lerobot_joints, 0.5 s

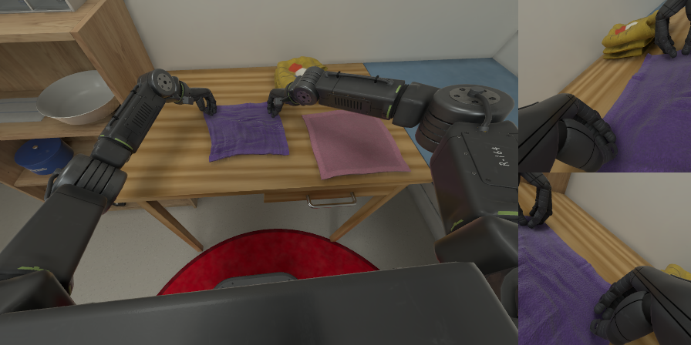R joints 83 34 -100 78 67 -34 44, 655 -106 798, 4 22 -97, 96 27 10, 6, tips 12 30 104, 17 49 105, 3 48 105, -11 49 102, -24 50 92. L joints 59 19 -44 54 71 -57 -15, 685 100 794, -4 -27 -96, -83 54 -12, 0, tips 13 -34 103, 18 -46 105, 4 -47 104, -10 -48 101, -23 -45 92. Torso joints 604. Base. Head -6 57. Camera 121 -8 1264, 54 -5 -84, -10 -100 0
{"right_j1.pos": 83.3, "right_j2.pos": 34.3, "right_j3.pos": -99.5, "right_j4.pos": 78.3, "right_j5.pos": 67.4, "right_j6.pos": -34.4, "right_j7.pos": 44.5, "right_grip.pos": 8, "right_thumb_x.pos": 12.3, "right_thumb_y.pos": 29.6, "right_thumb_z.pos": 104.3, "right_index_x.pos": 17.3, "right_index_y.pos": 48.7, "right_index_z.pos": 105.4, "right_middle_x.pos": 3.3, "right_middle_y.pos": 48.4, "right_middle_z.pos": 105.2, "right_ring_x.pos": -10.6, "right_ring_y.pos": 49.1, "right_ring_z.pos": 101.9, "right_little_x.pos": -23.6, "right_little_y.pos": 50.4, "right_little_z.pos": 91.7, "left_j1.pos": 59.0, "left_j2.pos": 18.9, "left_j3.pos": -43.6, "left_j4.pos": 54.0, "left_j5.pos": 70.6, "left_j6.pos": -57.5, "left_j7.pos": -15.3, "left_grip.pos": 1, "left_thumb_x.pos": 13.4, "left_thumb_y.pos": -33.7, "left_thumb_z.pos": 102.7, "left_index_x.pos": 17.9, "left_index_y.pos": -46.1, "left_index_z.pos": 104.8, "left_middle_x.pos": 3.7, "left_middle_y.pos": -47.3, "left_middle_z.pos": 103.9, "left_ring_x.pos": -10.1, "left_ring_y.pos": -48.2, "left_ring_z.pos": 100.6, "left_little_x.pos": -23.3, "left_little_y.pos": -44.9, "left_little_z.pos": 91.8, "t1.pos": 603.7, "forward.pos": 0.0, "left.pos": 0.0, "turn_left.pos": 0.0, "pan.pos": -5.7, "tilt.pos": 57.3}

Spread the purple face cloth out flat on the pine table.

{"right_j1.pos": 83.4, "right_j2.pos": 34.3, "right_j3.pos": -99.5, "right_j4.pos": 78.4, "right_j5.pos": 67.6, "right_j6.pos": -34.7, "right_j7.pos": 44.4, "right_grip.pos": 8, "right_thumb_x.pos": 12.3, "right_thumb_y.pos": 30.1, "right_thumb_z.pos": 104.7, "right_index_x.pos": 17.6, "right_index_y.pos": 48.2, "right_index_z.pos": 105.9, "right_middle_x.pos": 3.3, "right_middle_y.pos": 48.7, "right_middle_z.pos": 105.6, "right_ring_x.pos": -10.6, "right_ring_y.pos": 49.0, "right_ring_z.pos": 101.9, "right_little_x.pos": -23.6, "right_little_y.pos": 50.1, "right_little_z.pos": 91.7, "left_j1.pos": 59.0, "left_j2.pos": 18.9, "left_j3.pos": -43.4, "left_j4.pos": 53.1, "left_j5.pos": 70.9, "left_j6.pos": -57.8, "left_j7.pos": -15.9, "left_grip.pos": 6, "left_thumb_x.pos": 12.6, "left_thumb_y.pos": -29.9, "left_thumb_z.pos": 103.6, "left_index_x.pos": 18.0, "left_index_y.pos": -47.4, "left_index_z.pos": 105.0, "left_middle_x.pos": 3.5, "left_middle_y.pos": -47.4, "left_middle_z.pos": 104.4, "left_ring_x.pos": -10.7, "left_ring_y.pos": -51.9, "left_ring_z.pos": 102.5, "left_little_x.pos": -23.2, "left_little_y.pos": -45.4, "left_little_z.pos": 91.8, "t1.pos": 603.3, "forward.pos": -0.2, "left.pos": 0.0, "turn_left.pos": 0.0, "pan.pos": -5.7, "tilt.pos": 57.2}
